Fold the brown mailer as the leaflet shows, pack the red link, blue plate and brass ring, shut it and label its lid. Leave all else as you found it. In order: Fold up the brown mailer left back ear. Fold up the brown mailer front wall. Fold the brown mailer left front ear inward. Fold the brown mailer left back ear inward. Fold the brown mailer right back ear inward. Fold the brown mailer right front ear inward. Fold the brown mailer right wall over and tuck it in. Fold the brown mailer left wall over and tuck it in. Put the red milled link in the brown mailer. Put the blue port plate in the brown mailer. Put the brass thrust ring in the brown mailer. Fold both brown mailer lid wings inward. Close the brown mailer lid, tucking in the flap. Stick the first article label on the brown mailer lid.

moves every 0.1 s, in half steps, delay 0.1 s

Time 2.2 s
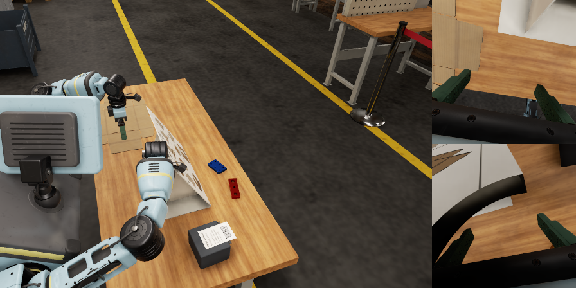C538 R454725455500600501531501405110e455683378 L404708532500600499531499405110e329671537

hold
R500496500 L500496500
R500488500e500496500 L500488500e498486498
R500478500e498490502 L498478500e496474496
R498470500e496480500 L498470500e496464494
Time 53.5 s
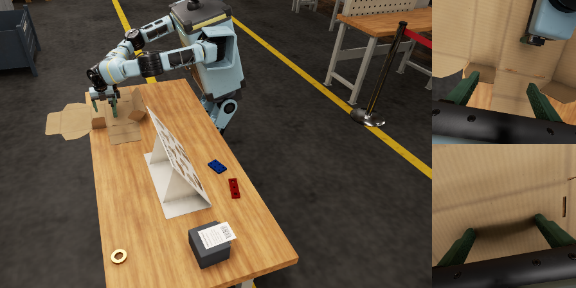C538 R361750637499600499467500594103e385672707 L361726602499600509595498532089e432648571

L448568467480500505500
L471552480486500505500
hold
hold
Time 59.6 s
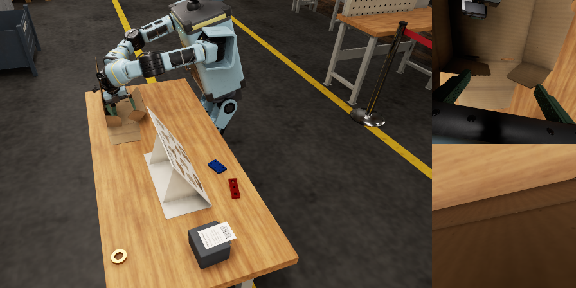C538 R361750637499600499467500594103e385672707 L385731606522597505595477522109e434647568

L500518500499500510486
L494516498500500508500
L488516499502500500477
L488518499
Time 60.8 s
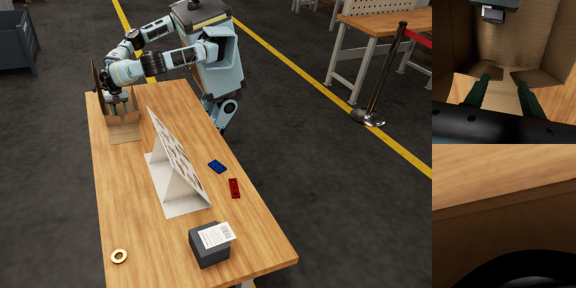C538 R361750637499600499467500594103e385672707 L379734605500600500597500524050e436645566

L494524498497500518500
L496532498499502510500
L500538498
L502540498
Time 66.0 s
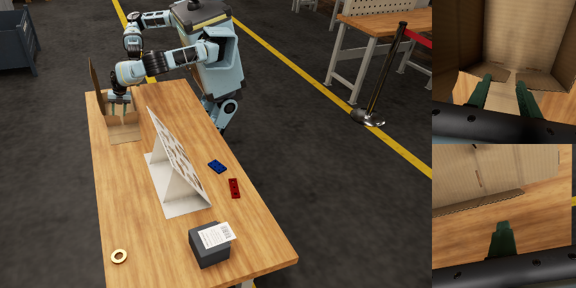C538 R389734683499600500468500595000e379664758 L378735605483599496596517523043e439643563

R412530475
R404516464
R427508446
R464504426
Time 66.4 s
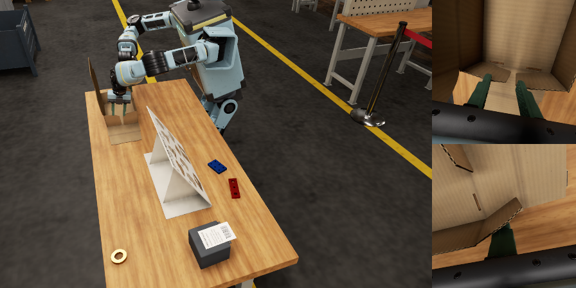C538 R374742679500600500468500595000e379666753 L378735604483598496596517523043e438643563

R503502420
R529502420
R543504439
R546502461500500500512
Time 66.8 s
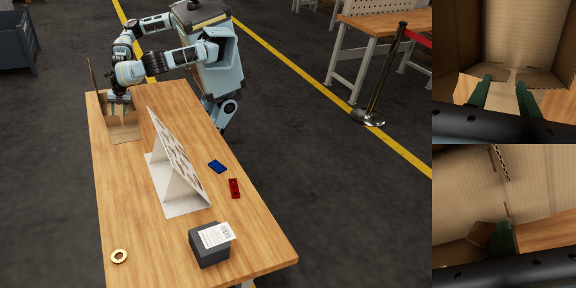C538 R373742663500600500468500595000e378668738 L378735605483599496596517523043e438643563

R523474481
R492438492498500498528
R461434518498500498500
R447458547498500498520
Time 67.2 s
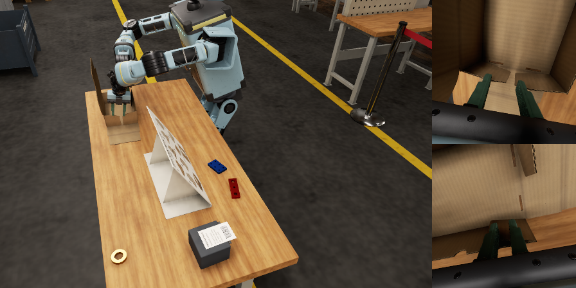C538 R378735658500600499468500595026e377666734 L377735604484599496596517523043e438643563

R440484568498500498500
R438498576498500498516
R442514576498500498500e508492568
R446528571496500498510
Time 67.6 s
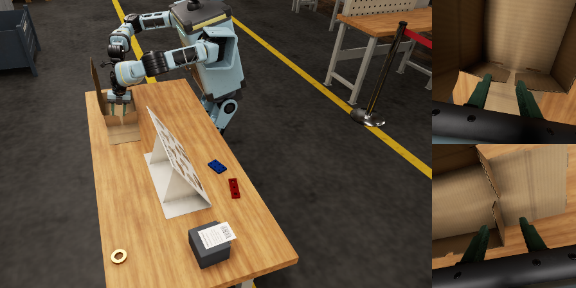C538 R366729671501600498468503595059e377661748 L377735604484599496596517523043e438643563

R450542571
R456554571498500498511
R458556569498500498500
R458554567498500498500
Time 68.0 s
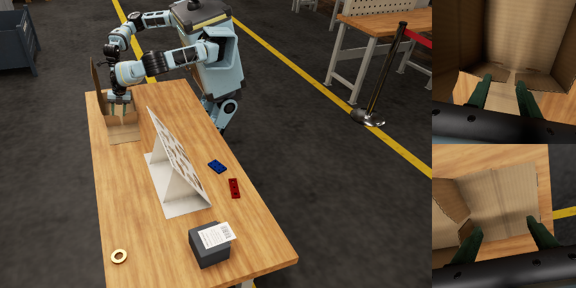C538 R355737687502600495468505595080e380663760 L377735604484599496596517523043e438643563

R469538546
R485518519
hold
R498502496500500500500
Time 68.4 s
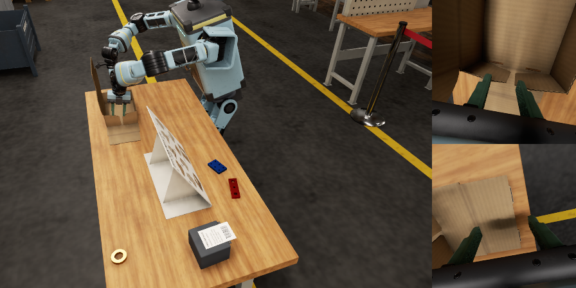C538 R349744698502600494468507595080e382666766 L377735604484599496596517523043e438643563

R498504496
R500514492
R501528482
R501532480
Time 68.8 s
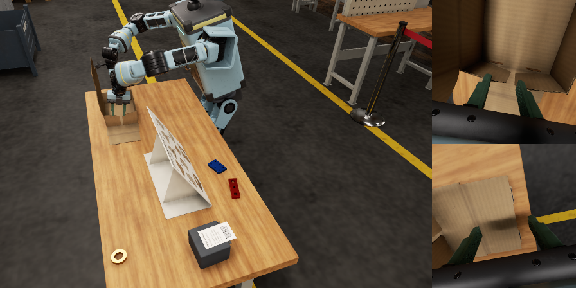C538 R349745697502600493468507595080e382667765 L377735604484599496596517523043e438643563

R501528482
R503520480
R505510478
R503504480
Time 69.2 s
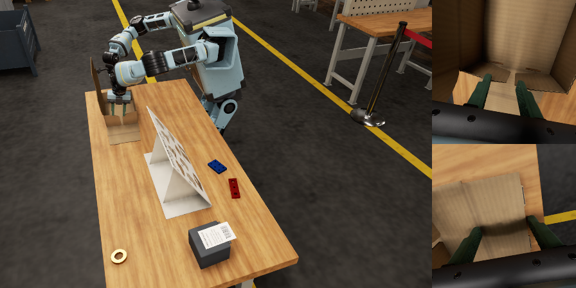C538 R351750693502600494468506595081e382670761 L377735604484599496596517523043e438643563

R501502484498500498500
R501500486
R501498486
R501496486
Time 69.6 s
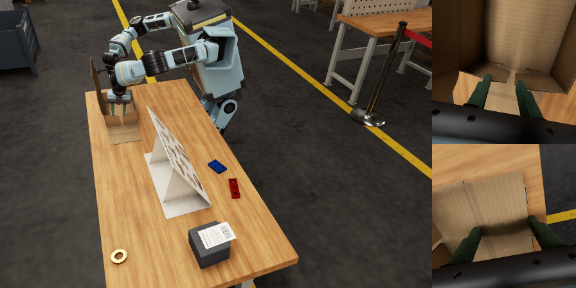C538 R351751692502600495469505595082e381670760 L377735605484599496596517523043e438643563

R501494486
R501496486492500508500
R501496486485502521500
R501496484482502527500
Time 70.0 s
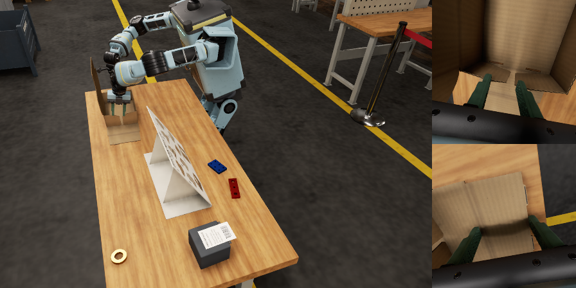C538 R351750692496600493469505595082e382669761 L377735605484599496596517523043e438643563

R501496484482502529500
R499492482479506519500
R497486482474512506500
R497480480472510496500
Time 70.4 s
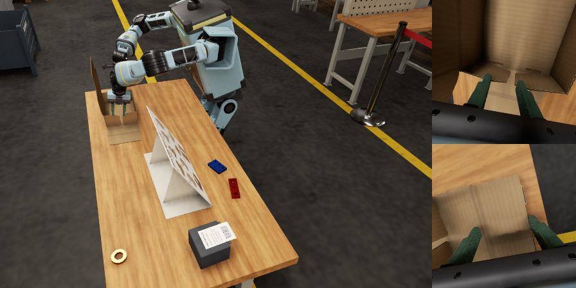C538 R350748692479596482472512595082e385669770 L377735605484599496596517523043e438643563

R501476478469504492500
R505470476476500493500
R504470474
R508470467498492492500e487482487
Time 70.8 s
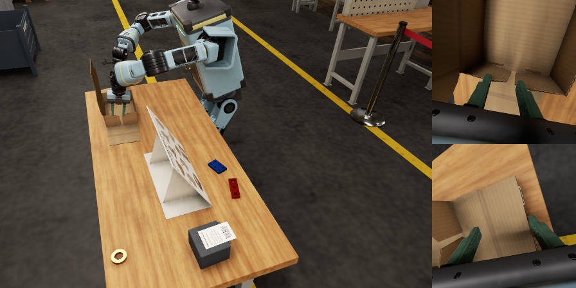C538 R350743691481593469477527594082e388668776 L377735604484599496596517523043e438643563

R512472465505482486469
R512474463507482484500
R510478465505488486460
R510492465505494488460
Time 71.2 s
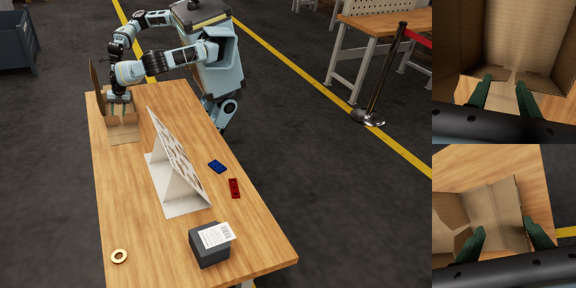C538 R352736688491596475470522593060e384664772 L377735604483599496596517523043e438643563

R510508467509496489470
R508520471508498494500
hold
hold
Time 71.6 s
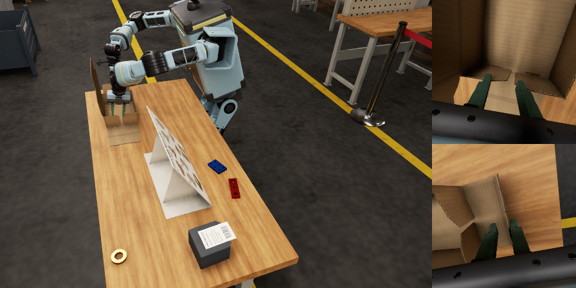C538 R354736683497598482469516594022e381663764 L377735605483599497596517523042e438643563

hold
hold
hold
R496502498
R494504498
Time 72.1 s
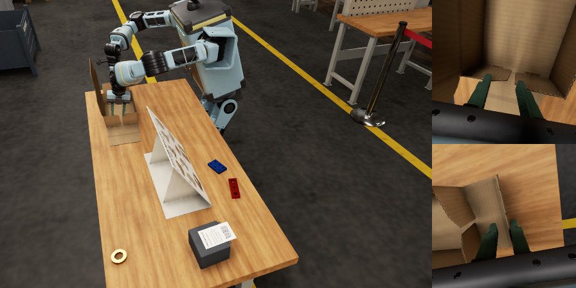C538 R354736683497598481469517594022e381663764 L377735605483599496596517523043e438643563

hold
hold
R498502496500500500478
hold
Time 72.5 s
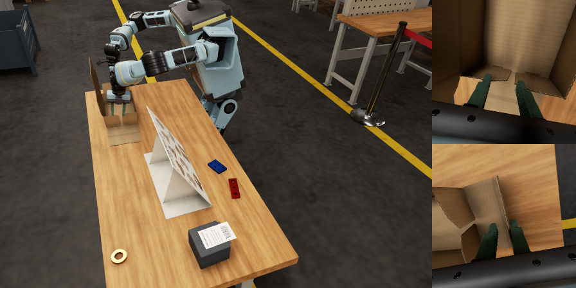C538 R353736684497598481469517594022e381663764 L377735605483599496596517523043e438643563

hold
hold
R498502494500500498500
R501484486510500499500
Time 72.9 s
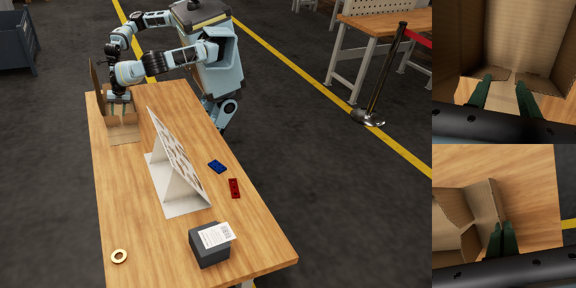C538 R353736684497598481469517594002e381663764 L377735605483599496596517523043e438643563

R504458472522500501500
R509446455530498502500
R513448447530500500500
R514456439530500500500
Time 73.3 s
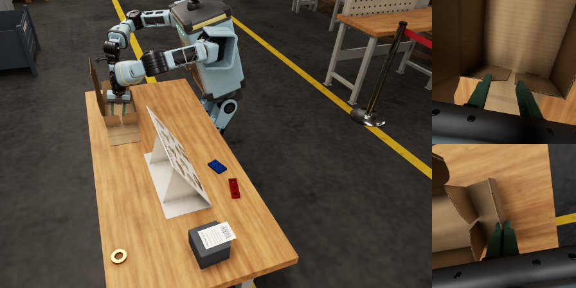C538 R354728680493600496469502595002e378658755 L377735605483599496596517523043e438643563

R516464433530500500500
R518474425530502500500
R518484425530502500520
R511494453512502495500
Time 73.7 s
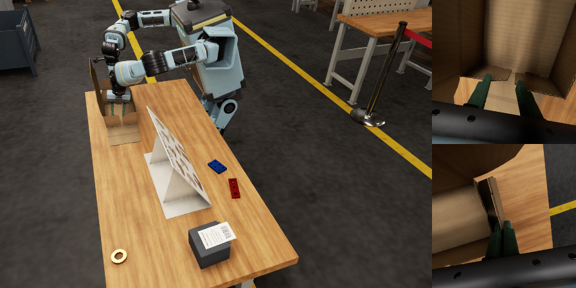C538 R359719667490597520469478593002e376653731 L377735605483599496596517523043e438643563

R498498496487502491511
R482498541469500492500
R474496570464500496497
R473498582462500498500
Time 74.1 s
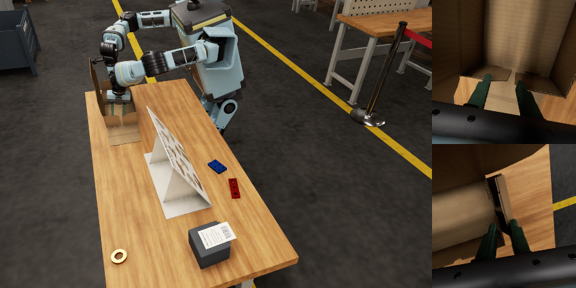C538 R360718663493598519469479593023e376653731 L377735604483599497596517523043e438643563

R471502584464500500486
R469510588466500502500
R469518588468502502493e544510628
R473536578468502502500
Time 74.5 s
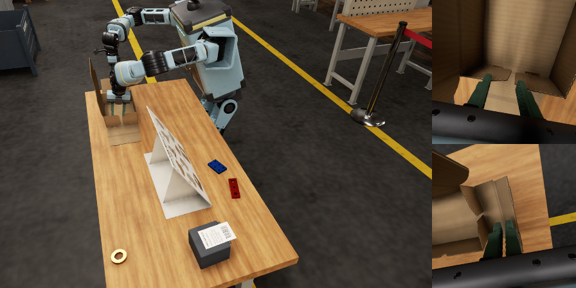C538 R353718684493599488469509595007e379655764 L377735605483599496596517523043e438643563

R478560563470502500500
R489574525474500494500
R503574480477500489507
R513556443483498487500
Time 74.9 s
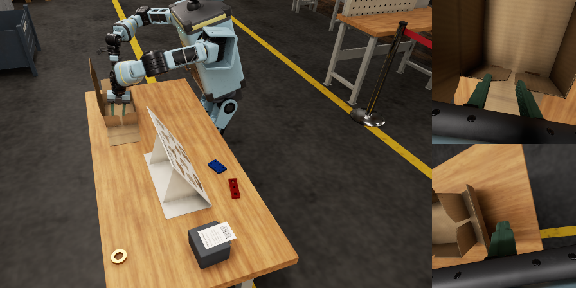C538 R349729697494594466470531590000e388661781 L377735605483599496596517523043e438643563

R520530423487496485523
R521506421487494481500
R522492427487492477538
R520488433489492481500
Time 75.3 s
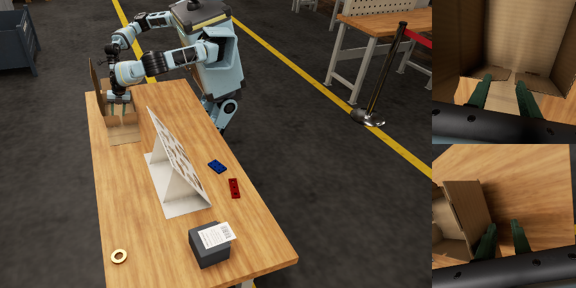C538 R353736683506589455472545585027e386668773 L377735605483599496596517523043e438643563

R518492439491494488517e486504461
R515494443502498496500
R515492445512500503489
R513492445520500507500
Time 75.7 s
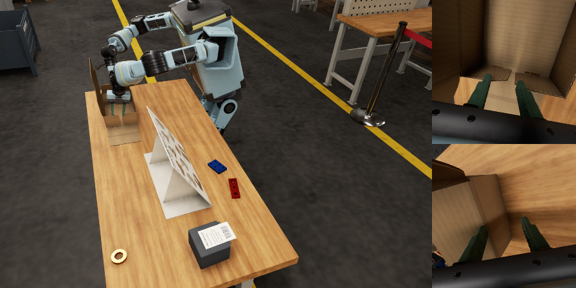C538 R358733670516586451473552581057e382669764 L377735605483599496596517523043e438643563

R517496441527500508500
R513512449531500510500
R508526467535500510500
R501538486535500514500
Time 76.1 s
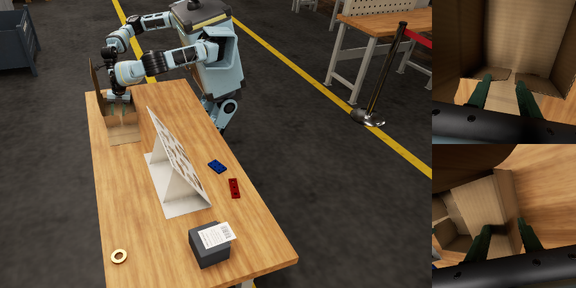C538 R361732659510594467471534589046e378665749 L377735605483599496596517523043e438643563

R496546496533500518493
R486550499527502524500
R474548500520502531491
R470548496510500527500
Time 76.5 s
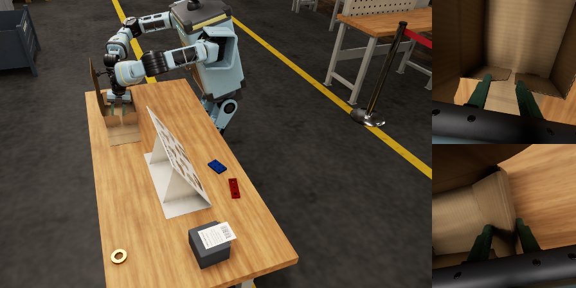C538 R361740658497599490469508595040e377664735 L377735605483599496596517523043e438643563

R470548494501500520481
R476530499499502514500
R488514503498500506490
R492506506500500504490
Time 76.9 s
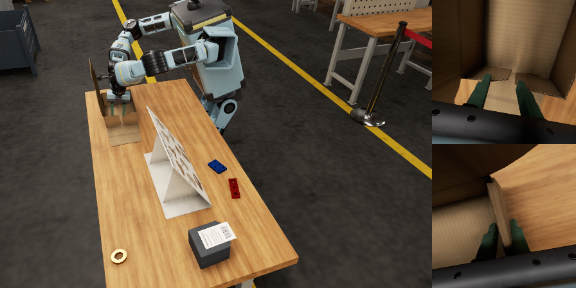C538 R356748658481598493469500595021e378666732 L377735605484599496596517523044e438643563

R493500510500500502490
R494498506500502502493
R494498506502502502494
R494500502502502502495
